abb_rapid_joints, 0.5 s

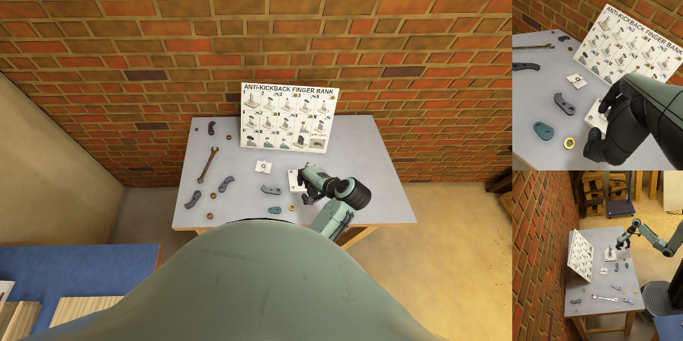R joints 39 3 117 36 -98 -35, 482 -147 969, -2 20 -98, 98 20 2, 18, tips 22 30 129, 23 82 130, 8 52 90, -13 49 79. Torso joints 743. Base. Camera 99 4 1709, 53 3 -85, 5 -100 0
MoveAbsJ [39.2,2.7,116.6,35.9,-98.1,-35.2], vmax, fine, tool0;
g_MoveTo 17.7;
Set_thumb [22.3,30.3,129.0];
Set_index [22.9,82.2,130.5];
Set_middle [7.9,52.1,89.7];
Set_ring [-13.4,48.5,79.5];
Set_torso [743.3];
Set_base [0.0,0.0,0.0];

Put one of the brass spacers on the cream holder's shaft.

MoveAbsJ [39.3,-1.8,106.6,36.2,-89.6,-50.8], vmax, fine, tool0;
g_MoveTo 18.3;
Set_thumb [22.4,29.5,128.8];
Set_middle [7.9,52.1,89.4];
Set_ring [-13.4,48.8,78.7];
